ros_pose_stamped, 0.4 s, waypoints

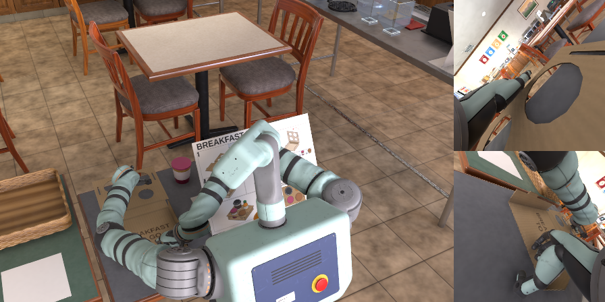R 373 171 781, -4 -1 -100, 90 44 -4, 31, tips 13 9 91, 13 69 91, 5 37 62. L 800 186 748, 30 -2 -95, -95 7 -30, 0, tips 54 -81 67, 19 -56 82, 4 -58 86. Base. Camera -500 452 1853, 71 -38 -60, -47 -88 1
right_pose: {position: {x: 0.3734, y: 0.1715, z: 0.7811}, orientation: {x: -0.529, y: -0.848, z: 0.016, w: 0.012}}
right_gripper: {position: 0.0312}
right_thumb: {thumb_x: 0.0131, thumb_y: 0.0091, thumb_z: 0.0909}
right_index: {index_x: 0.0127, index_y: 0.0692, index_z: 0.0913}
right_middle: {middle_x: 0.0049, middle_y: 0.0367, middle_z: 0.0623}
left_pose: {position: {x: 0.7995, y: 0.1860, z: 0.7477}, orientation: {x: -0.672, y: 0.725, z: -0.108, w: 0.104}}
left_gripper: {position: 0.0000}
left_thumb: {thumb_x: 0.0535, thumb_y: -0.0807, thumb_z: 0.0666}
left_index: {index_x: 0.0186, index_y: -0.0560, index_z: 0.0816}
left_middle: {middle_x: 0.0044, middle_y: -0.0579, middle_z: 0.0859}
base: {forward: 0.0000, left: 0.0000, turn_left: 0.000}

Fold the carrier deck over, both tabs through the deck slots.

right_pose: {position: {x: 0.3739, y: 0.1712, z: 0.7769}, orientation: {x: -0.529, y: -0.848, z: 0.023, w: 0.014}}
right_gripper: {position: 0.0340}
right_thumb: {thumb_x: 0.0130, thumb_y: 0.0094, thumb_z: 0.0907}
right_index: {index_x: 0.0118, index_y: 0.0747, index_z: 0.0935}
right_middle: {middle_x: 0.0049, middle_y: 0.0360, middle_z: 0.0623}
left_pose: {position: {x: 0.7883, y: 0.1873, z: 0.7985}, orientation: {x: -0.675, y: 0.726, z: -0.098, w: 0.092}}
left_thumb: {thumb_x: 0.0547, thumb_y: -0.0807, thumb_z: 0.0671}
left_index: {index_x: 0.0186, index_y: -0.0561, index_z: 0.0816}
left_middle: {middle_x: 0.0044, middle_y: -0.0575, middle_z: 0.0857}
base: {forward: -0.0001, left: 0.0001, turn_left: 0.000}
